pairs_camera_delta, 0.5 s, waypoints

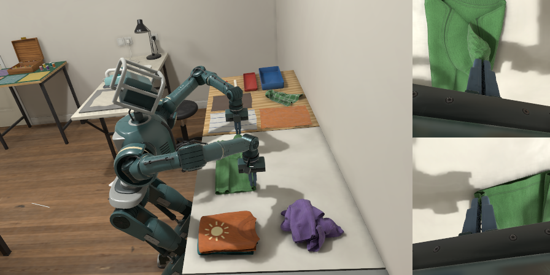R 203 195 1394, 15 84 52, -99 9 14, 4. L 164 -31 1639, 13 85 51, 99 -8 -13, 2. Base. Camera 950, -14 -85 -51

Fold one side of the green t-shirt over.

R: position x=-7 y=+7 z=+4 rotation rx=+0.0 ry=+0.0 rz=-0.1 grip=-4 | L: position x=-31 y=+38 z=+25 rotation rx=+0.0 ry=+0.1 rz=-0.2 grip=+3 | base forward=+0 left=+0 turn_left=+0.0
